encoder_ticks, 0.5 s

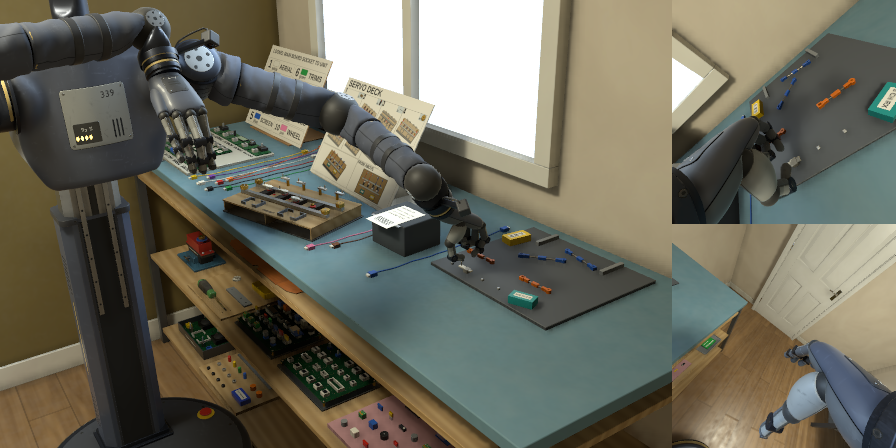R joints 113 8 -86 108 77 -96 100, 435 73 1168, 0 0 -100, 100 0 0, 96, tips 15 -12 123, 21 106 124, 4 106 125, -13 107 122, -28 104 102. L joints 38 62 -49 72 34 -82 100, 500 617 836, 0 0 -100, -1 -100 0, 10, tips 17 -29 106, 18 -64 108, 7 -44 74, -10 -40 66, -21 -39 60. Torso joints 729. Base. Camera 1577 -337 1544, -79 47 -40, 53 85 -5
3333,2136,1068,3282,2928,954,3181,96,15,-12,123,21,106,124,4,106,125,-13,107,122,-28,104,102,2481,2759,1492,2868,2434,1121,3189,10,17,-29,106,18,-64,108,7,-44,74,-10,-40,66,-21,-39,60,729,0,0,2048

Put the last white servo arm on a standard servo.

3333,2136,1068,3282,2928,954,3181,96,15,-12,123,21,106,124,4,106,125,-13,107,122,-28,104,102,2476,2735,1478,2832,2422,1151,3199,10,17,-29,106,17,-64,108,7,-44,73,-10,-40,66,-21,-39,60,729,0,0,2048
